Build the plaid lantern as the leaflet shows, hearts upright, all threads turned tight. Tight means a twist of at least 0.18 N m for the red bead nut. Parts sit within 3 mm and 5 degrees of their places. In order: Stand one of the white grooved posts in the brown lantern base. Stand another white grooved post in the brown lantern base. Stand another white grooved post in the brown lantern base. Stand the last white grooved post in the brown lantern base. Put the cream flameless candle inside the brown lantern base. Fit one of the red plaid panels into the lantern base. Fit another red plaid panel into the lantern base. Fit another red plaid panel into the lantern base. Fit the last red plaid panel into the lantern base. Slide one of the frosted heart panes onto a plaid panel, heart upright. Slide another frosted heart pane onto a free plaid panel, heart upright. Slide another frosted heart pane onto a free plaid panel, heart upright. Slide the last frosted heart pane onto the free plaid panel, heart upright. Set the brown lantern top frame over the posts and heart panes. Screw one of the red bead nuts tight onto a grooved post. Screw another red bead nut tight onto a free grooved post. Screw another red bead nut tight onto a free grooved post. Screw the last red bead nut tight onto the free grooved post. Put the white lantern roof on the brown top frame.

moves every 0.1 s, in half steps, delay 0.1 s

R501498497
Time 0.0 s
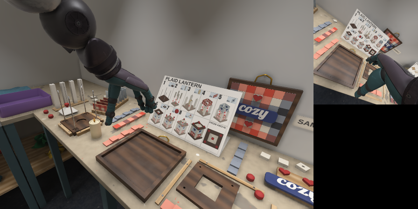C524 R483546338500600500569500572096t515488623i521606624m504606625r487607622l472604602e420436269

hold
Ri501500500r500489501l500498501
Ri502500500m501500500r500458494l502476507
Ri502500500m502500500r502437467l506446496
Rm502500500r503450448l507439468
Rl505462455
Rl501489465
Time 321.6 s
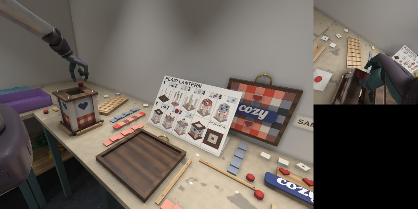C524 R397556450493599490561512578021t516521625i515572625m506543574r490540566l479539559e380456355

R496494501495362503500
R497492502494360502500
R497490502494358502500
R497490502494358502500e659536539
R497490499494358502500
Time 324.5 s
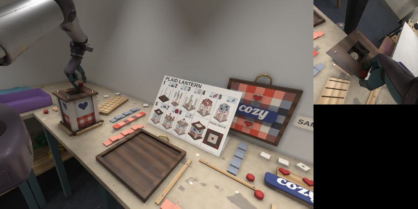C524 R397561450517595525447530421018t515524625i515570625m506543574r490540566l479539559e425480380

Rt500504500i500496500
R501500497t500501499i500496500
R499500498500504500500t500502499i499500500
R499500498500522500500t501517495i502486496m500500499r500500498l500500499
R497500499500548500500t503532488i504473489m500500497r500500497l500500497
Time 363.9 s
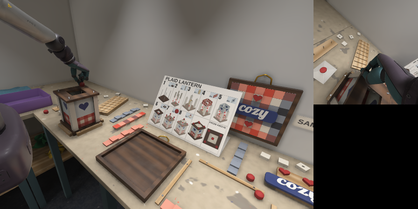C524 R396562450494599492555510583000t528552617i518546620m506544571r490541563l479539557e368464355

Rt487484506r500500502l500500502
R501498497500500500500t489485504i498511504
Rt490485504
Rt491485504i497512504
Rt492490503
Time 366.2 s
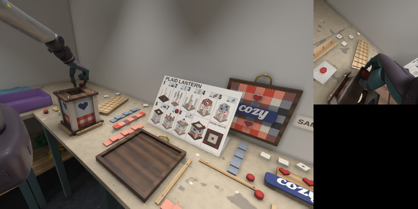C524 R396562450494599492555510583023t516520624i515573625m507543574r490541566l478539560e367464355

R501468497
R501464497
R499470498
hold
hold
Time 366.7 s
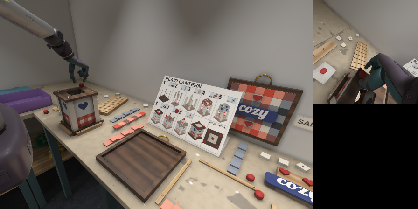C524 R396556450494599492555510583023t516520624i515573625m507543574r490541566l478539560e368462353

R501496497
hold
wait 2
Rt499495501i501507501m499500507
Rt499485502i502515502m499504524
Rt500474500i505525500m497535546
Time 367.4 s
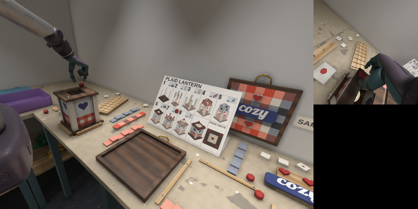C524 R396556450494599492555510583028t515518625i516577626m506543578r490541566l478539560e368461353

Rt500474498i506522499m499559542
Rt500482497i506517497m499554523
Ri504508498m503529503
Rm502511499
Rm502505500
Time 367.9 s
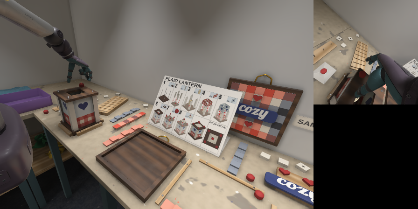C524 R396556450494599492555510583096t515488623i523605624m505602625r490541566l478539560e368461353

Rt500510501i500493501m501492500
Rt500516501i500485501m500487500
Rt500515501i500486501m500488500
Rt500512500i500489500m500488500
Rt500513500i500489500m500488500
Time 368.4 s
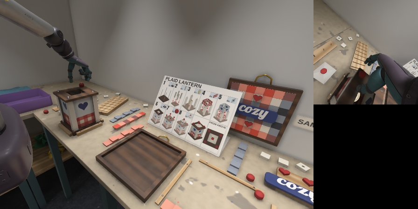C524 R396556450494599492555510583073t515504624i524591626m506592625r490541566l478539560e368461353

Rt500513500i500490500m500488500
Rt500512500i500489500m500488500
Rt500499500i500500499m500499500
Rt501510498i500494499m500495499r500500499l500500499
Rt500502500i500495500m500495500r500499500l501500500
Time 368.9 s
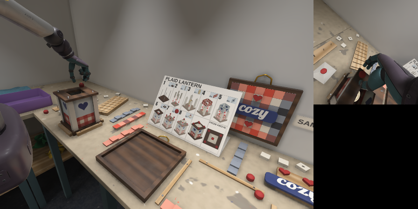C524 R396556450494599492555510583047t515517625i524579625m506578625r490541566l478539560e368461353

Rt500503500i500495500m500496500
Rt500502500
Rt502521495i499491498m500492497r500501498l500501498
Rt500499500i500501500m500500501r500501500l500501500
Rt501509498i500494499m500494499r500500499l500500499
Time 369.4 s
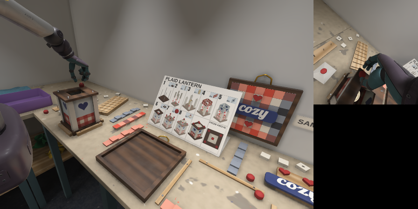C524 R396556450494599492555510583022t516532622i523569624m506569624r490541565l479540559e368461353

Rt499489502i501503501m500503501r500500501l500499501
hold
Rl500500501
Rm500501501
hold
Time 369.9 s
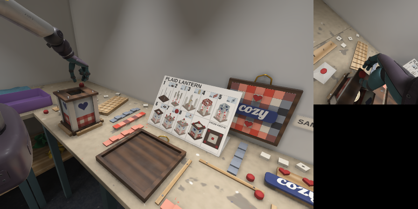C524 R396556450494599492555510583035t515522624i524572625m506572625r490540566l478539560e368461353

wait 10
R501496497
R501488497
R501480497500498500500
R502488496500484500500
R506504494500464500500
R506514494500436500500
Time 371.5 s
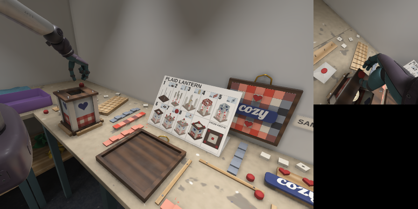C524 R396554450494599491552510585035t515522624i524572625m506572625r490541566l478539560e369460352

R504512495500418500500
R501512497500418500500
R501516497502430499500
R499522498503456501500
R499526498
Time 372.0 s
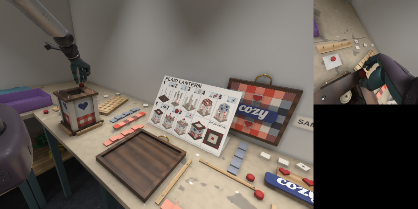C524 R397558450500599489505511599035t515522624i524572625m506572625r490541566l478539560e390452356

R499522498501492502500
R501516497
hold
R502504496
hold
